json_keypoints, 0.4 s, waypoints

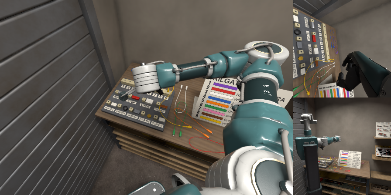R 443 -249 1176, -9 -52 -85, 98 -17 0, 12, tips 17 28 106, 18 66 108, 6 43 74, -10 40 66, -22 39 59. Base. Head -25 52. Camera 123 -35 1595, 56 -26 -79, -42 -91 0
{"arm": {"points": [453.7, -186.2, 1277.8, 427.5, -246.3, 1176.1, 458.5, -251.7, 1176.2], "thumb": [16.9, 27.9, 106.3], "index": [17.7, 65.6, 107.6], "middle": [6.4, 43.2, 74.3], "ring": [-9.9, 40.3, 65.8], "little": [-21.6, 38.8, 59.1]}, "base": [0.0, 0.0, 0.000], "head": [-0.437, 0.906]}

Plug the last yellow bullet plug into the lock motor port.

{"arm": {"points": [426.2, -248.1, 1241.8, 417.5, -282.2, 1126.0, 448.2, -275.1, 1125.9], "thumb": [16.6, 27.0, 106.7], "index": [17.5, 66.4, 107.4], "middle": [6.5, 43.3, 74.4], "ring": [-9.9, 40.3, 65.5], "little": [-21.4, 38.8, 59.1]}, "base": [-0.1, -0.3, 0.000], "head": [-0.436, 0.906]}
